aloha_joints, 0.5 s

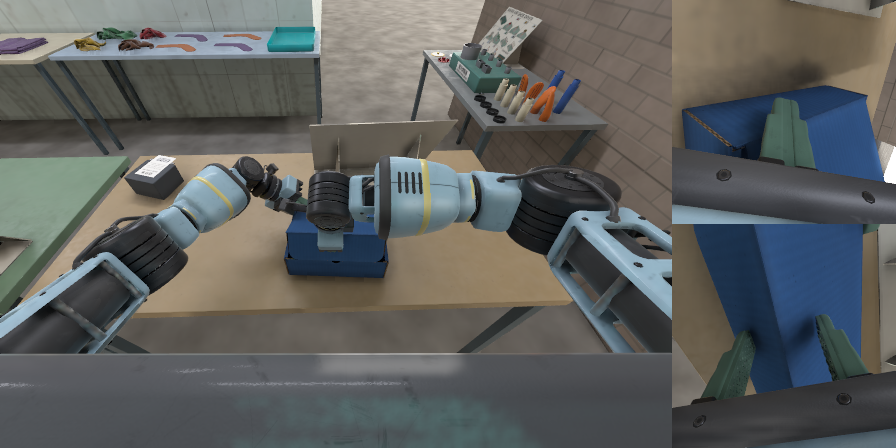R joints 88 12 -95 96 56 -83 -2, 473 9 965, 40 0 -92, 92 -1 40, 55. L joints 72 11 -63 32 105 -61 -4, 629 72 900, 13 -72 -68, -15 -69 71, 0. Torso joints 513. Base. Head 0 49. Camera 95 0 1435, 66 0 -75, 0 -100 0
[1.250, 0.194, -1.093, 0.564, 1.839, -1.072, -0.076, 0.00, 1.537, 0.208, -1.651, 1.671, 0.971, -1.449, -0.038, 0.50, 0.513, 0.000, 0.000, 0.000, -0.002, 0.851]

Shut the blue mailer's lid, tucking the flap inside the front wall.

[1.244, 0.199, -1.098, 0.583, 1.832, -1.067, -0.064, 0.00, 1.518, 0.202, -1.782, 1.782, 0.657, -1.452, 0.171, 0.47, 0.511, 0.000, 0.000, 0.000, -0.001, 0.850]
